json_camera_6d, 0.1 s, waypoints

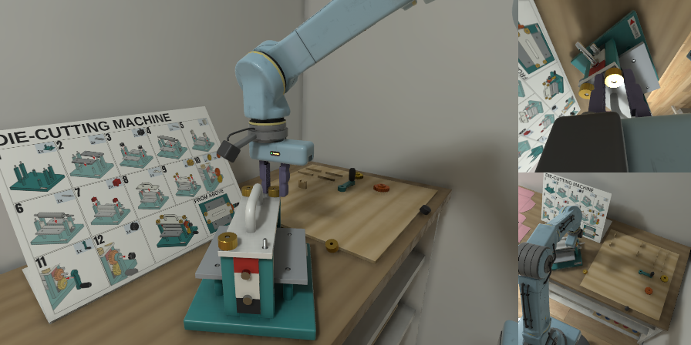R 18 25 533, 3 95 32, 86 14 -48, 24. Base. Camera 336, -3 -95 -32
{"arm": {"position": [0.018, 0.025, 0.533], "rotation": [0.502, -0.290, 0.815, 0.865, 0.136, -0.484], "gripper": 0.024}, "base": [0.000, 0.000, 0.000]}

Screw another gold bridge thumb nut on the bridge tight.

{"arm": {"position": [0.023, 0.024, 0.536], "rotation": [0.820, -0.205, 0.534, 0.572, 0.245, -0.783], "gripper": 0.015}, "base": [0.000, 0.000, 0.001]}
